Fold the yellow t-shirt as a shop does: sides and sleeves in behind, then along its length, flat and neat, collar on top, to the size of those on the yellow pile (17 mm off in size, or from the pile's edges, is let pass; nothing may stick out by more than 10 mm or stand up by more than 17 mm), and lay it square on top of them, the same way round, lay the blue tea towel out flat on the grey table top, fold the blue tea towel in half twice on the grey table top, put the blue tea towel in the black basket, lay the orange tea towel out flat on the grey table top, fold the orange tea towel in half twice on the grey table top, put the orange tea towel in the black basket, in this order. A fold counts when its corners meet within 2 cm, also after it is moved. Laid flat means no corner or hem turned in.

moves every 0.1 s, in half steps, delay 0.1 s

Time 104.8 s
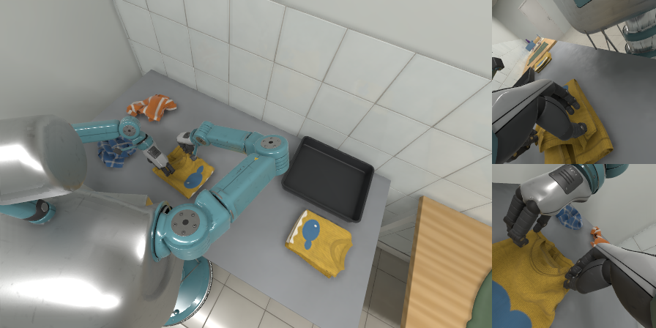C562 R450712377500600500415500553000t516538625i521552626m503546625e526635329 L426715354500600500415500553030t514476624i522431626m504431626e343656343

L499524506
L500522502t501499500
L500520502
L500516502
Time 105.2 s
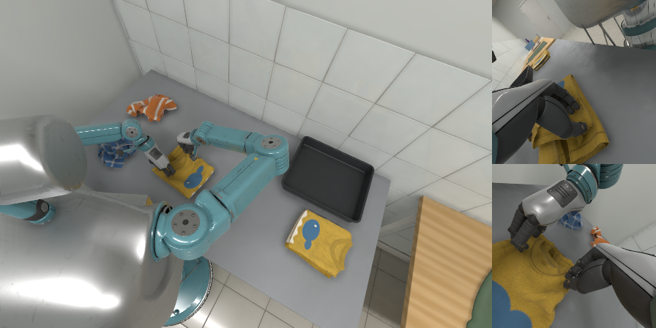C562 R450712377500600500415500553000t516538625i521552626m503546625e526635329 L426720355500600500416500553029t515475625i521432626m504431626e344658342

L500510502
L500504500
L500502500
Li501500499
hold
Lt500498500i500504500m499503500
L502502498t500496500m500505500
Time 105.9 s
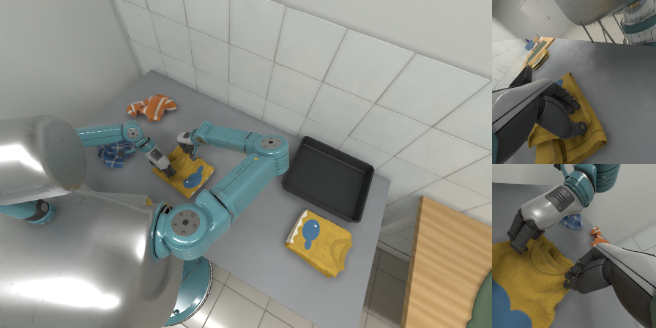C562 R450712377500600500415500553000t516538625i521552626m503546625e526635329 L426722355500600500415500553028t515475624i521432625m504431626e345659341

Lm500505500
L504500499t500496500i500506500m500506500
L504500499t500496500i500506500m500506500
L505502497t500496500i500506500m500506500
